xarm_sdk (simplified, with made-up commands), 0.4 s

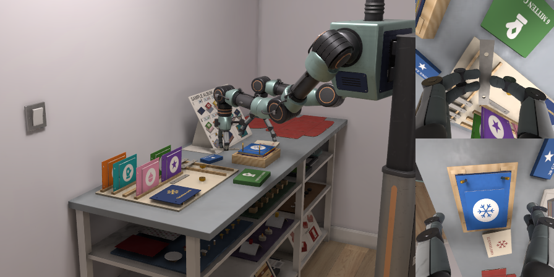R 616 -118 117, 6 0 -100, 97 22 6, 126, tips 0 -81 142, 12 80 143, -12 79 144. L 606 124 108, 0 -1 -100, -75 67 -1, 14, tips 0 16 130, 12 -15 131, -12 -15 131. Base. Camera -763 1768 741, 64 -72 -26, -75 -66 0
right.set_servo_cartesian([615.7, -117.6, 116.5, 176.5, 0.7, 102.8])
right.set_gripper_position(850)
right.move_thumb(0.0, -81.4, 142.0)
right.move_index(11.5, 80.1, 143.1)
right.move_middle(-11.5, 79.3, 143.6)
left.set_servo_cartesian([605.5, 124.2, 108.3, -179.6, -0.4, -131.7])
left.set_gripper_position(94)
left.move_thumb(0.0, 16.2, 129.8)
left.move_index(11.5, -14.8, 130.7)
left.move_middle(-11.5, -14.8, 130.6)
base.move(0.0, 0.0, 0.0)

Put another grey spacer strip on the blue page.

right.set_servo_cartesian([616.0, -114.7, 116.7, 176.5, 0.9, 102.8])
right.move_thumb(0.0, -81.1, 142.1)
right.move_index(11.5, 80.2, 143.4)
right.move_middle(-11.5, 79.4, 143.5)
left.set_servo_cartesian([605.6, 127.0, 107.6, -179.5, -0.5, -131.5])
left.set_gripper_position(0)
left.move_thumb(0.0, 12.2, 127.6)
left.move_index(11.5, -11.9, 129.5)
left.move_middle(-11.5, -12.5, 129.8)
base.move(-3.2, -16.4, -1.7)
